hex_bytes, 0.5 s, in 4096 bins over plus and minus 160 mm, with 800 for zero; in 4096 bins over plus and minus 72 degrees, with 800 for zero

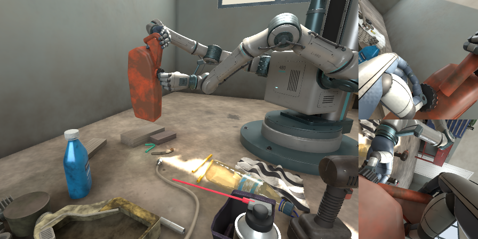R -101 -31 880, -39 41 -82, 89 -6 -45, 56, tips 16 12 123, 21 85 123, 4 82 123, -12 80 119, -27 83 106. L -89 86 871, -87 -9 48, 48 2 87, 0, tips 18 -43 99, 20 -56 101, 6 -33 77, -8 -30 70, -17 -31 62. Camera 426, 1 32 95, 100 -2 0

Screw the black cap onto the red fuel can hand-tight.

8008008008008008009277ED7F780280080080080580180C7FF7E57FD800800800801801728800800800A807D899489E7CA66A89B8027E68357F57F586B7F67F5865
